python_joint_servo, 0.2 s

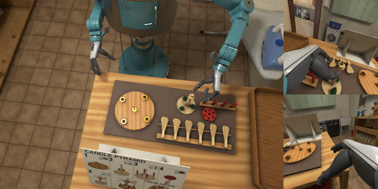R joints -28 0 -3 144 6 -49 52, 368 -168 86, 46 59 -66, 81 -58 4, 96, tips 15 -12 123, 21 106 124, 4 106 125. L joints 9 62 -10 111 59 -30 70, 531 311 159, 35 -74 -57, -90 -43 0, 25, tips 15 -19 124, 15 -75 125, 6 -44 75. Torso joints 302. Base. Camera 852 85 1034, -33 -5 -94, -7 100 -3
right.servo_j([-0.491, 0.005, -0.048, 2.511, 0.099, -0.850, 0.915])
right.gripper.move(0.096)
right.move_thumb(0.015, -0.012, 0.123)
right.move_index(0.021, 0.106, 0.124)
right.move_middle(0.004, 0.106, 0.125)
left.servo_j([0.155, 1.086, -0.168, 1.945, 1.024, -0.529, 1.227])
left.gripper.move(0.025)
left.move_thumb(0.015, -0.019, 0.124)
left.move_index(0.015, -0.075, 0.125)
left.move_middle(0.006, -0.044, 0.075)
torso.move(0.302)
base.move(0.000, 0.000, 0.000)

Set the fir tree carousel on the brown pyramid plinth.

left.servo_j([0.167, 1.067, -0.178, 1.943, 1.004, -0.538, 1.231])
left.gripper.move(0.026)
